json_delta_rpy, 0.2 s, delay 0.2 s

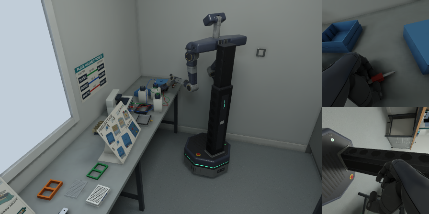R 150 -173 628, 0 71 -70, -100 -6 -6, 13, tips 17 27 106, 17 67 108, 6 43 74, -10 41 66, -22 39 60. L 488 295 795, 33 -17 -93, -45 -89 0, 3, tips 18 -33 105, 19 -58 106, 6 -44 71, -10 -40 63, -21 -39 57. Base. Camera -1568 1347 1906, 78 -38 -49, -45 -89 -2

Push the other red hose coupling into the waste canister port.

{"left": {"position": {"x": -6.9, "y": 3.4, "z": 35.3}, "rotation": {"roll": 2.1, "pitch": 2.2, "yaw": -0.7}, "grip": 0.00, "thumb": {"thumb_x": -0.2, "thumb_y": 5.6, "thumb_z": 2.8}, "index": {"index_x": -0.2, "index_y": -5.1, "index_z": 2.9}, "middle": {"middle_x": 0.0, "middle_y": -0.1, "middle_z": -1.9}, "ring": {"ring_x": 0.0, "ring_y": -0.2, "ring_z": -1.9}, "little": {"little_x": -0.5, "little_y": 0.2, "little_z": -1.6}}}
